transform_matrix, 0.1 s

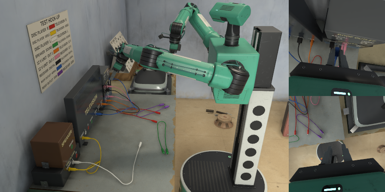R 374 -198 269, 14 0 -99, 0 -100 0, 30. L 743 -90 188, 49 0 -87, 0 -100 0, 12. Base. Camera 357 1402 809, 11 -89 -44, -99 -11 -2
right matrix: 0.989 -0.004 0.145 0.374 -0.005 -1.000 0.002 -0.198 0.145 -0.002 -0.989 0.269; gripper: 0.030
left matrix: 0.872 0.003 0.489 0.743 0.001 -1.000 0.004 -0.090 0.489 -0.003 -0.872 0.188; gripper: 0.012
base: 0.000 0.000 0.000

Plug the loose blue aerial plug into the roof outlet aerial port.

right matrix: 0.989 -0.004 0.145 0.374 -0.004 -1.000 0.001 -0.198 0.145 -0.001 -0.989 0.269
left matrix: 0.873 -0.004 0.488 0.755 -0.005 -1.000 0.001 -0.091 0.488 -0.004 -0.873 0.190; gripper: 0.000
